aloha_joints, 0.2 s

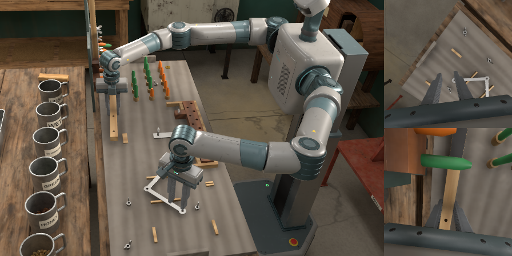R joints 86 12 -91 42 -92 85 -56, 805 -149 54, 0 0 -100, -100 5 0, 29. L joints 104 59 -102 82 -83 91 -110, 643 492 181, 0 0 -100, 74 -67 0, 34. Torso joints 743. Base. Camera 861 1321 1204, -21 -74 -64, -97 21 8
[1.813, 1.026, -1.773, 1.429, -1.448, 1.591, -1.919, 0.27, 1.493, 0.203, -1.589, 0.741, -1.601, 1.492, -0.983, 0.23, 0.743, 0.000, 0.000, 0.000]

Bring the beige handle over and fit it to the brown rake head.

[1.814, 1.026, -1.773, 1.430, -1.448, 1.591, -1.919, 0.27, 1.494, 0.211, -1.589, 0.755, -1.601, 1.492, -0.977, 0.15, 0.743, 0.000, 0.000, 0.000]
